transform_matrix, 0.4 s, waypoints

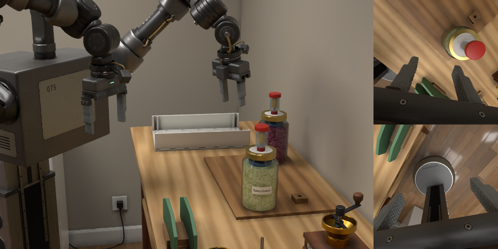R 371 -110 347, 0 0 -100, 0 -100 0, 110. L 513 296 336, 4 14 -99, 96 -27 0, 58. Base. Camera 1270 -1117 764, -52 80 -30, 84 55 0
right matrix: 1.000 0.000 0.000 0.371 0.000 -1.000 0.000 -0.110 0.000 0.000 -1.000 0.347; gripper: 0.110
left matrix: 0.271 0.962 0.042 0.513 0.952 -0.274 0.136 0.296 0.142 0.003 -0.990 0.336; gripper: 0.058
base: 0.000 0.000 0.000

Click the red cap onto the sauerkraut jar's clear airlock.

done
